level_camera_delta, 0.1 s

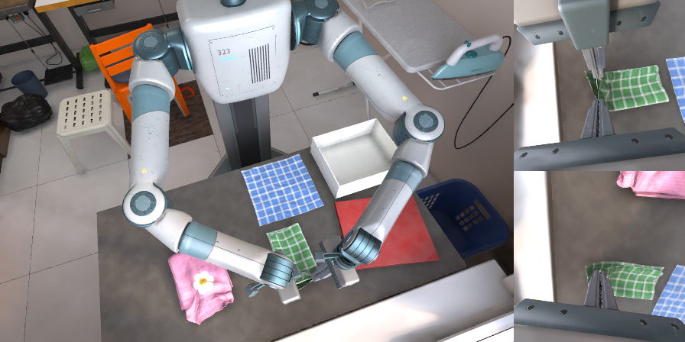R 40 983 208, 17 98 10, -30 -5 95, 2. L 120 976 224, -32 95 -5, -29 -5 96, 2. Base. Camera 1048, -6 85 53, 100 7 0

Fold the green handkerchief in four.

R499497502500500500498 L499496503500500500499 B500500500
